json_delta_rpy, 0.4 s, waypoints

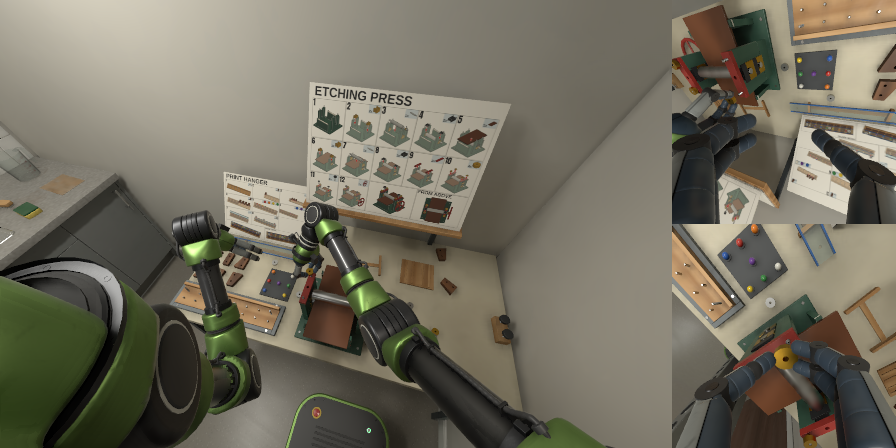R 487 218 1086, 0 0 -100, 87 -49 0, 16, tips 0 -17 144, 12 16 145, -12 16 146. L 457 401 1174, 32 -40 -86, 24 91 -33, 60, tips 0 39 145, 12 -38 146, -12 -37 146. Base. Camera 109 23 1833, 62 17 -77, 26 -97 0

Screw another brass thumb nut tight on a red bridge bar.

{"right": {"position": {"x": 5.1, "y": -1.1, "z": -17.1}, "rotation": {"roll": -1.2, "pitch": 0.3, "yaw": 0.0}, "grip": 0.01, "thumb": {"thumb_x": 0.0, "thumb_y": 11.4, "thumb_z": -4.7}, "index": {"index_x": 0.0, "index_y": -10.7, "index_z": -4.3}, "middle": {"middle_x": 0.0, "middle_y": -9.0, "middle_z": -3.6}}, "left": {"position": {"x": -0.1, "y": -0.1, "z": 0.1}, "thumb": {"thumb_x": 0.0, "thumb_y": 0.3, "thumb_z": 0.0}, "index": {"index_x": 0.0, "index_y": -0.3, "index_z": 0.0}, "middle": {"middle_x": 0.0, "middle_y": 0.3, "middle_z": -0.3}}, "base": {"forward": 0.0, "left": -0.1, "turn_left": 0.0}}
